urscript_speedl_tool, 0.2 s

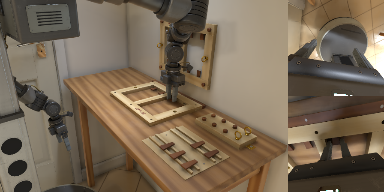R 125 451 998, 0 100 0, 60 0 -80, 25. L -413 730 1036, 18 98 -4, 63 -15 -77, 110. Base. Camera 1270, 0 41 91, 100 0 0

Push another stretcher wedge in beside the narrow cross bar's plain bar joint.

speedl(in_tool([-0.004, 0.000, -0.001, 0.00, 0.00, 0.00]), a=5) # right
rq_move(189) # right
speedl(in_tool([0.000, 0.000, 0.000, 0.00, 0.00, 0.00]), a=5) # left
rq_move(0) # left
set_base([0.000, 0.000, 0.00])
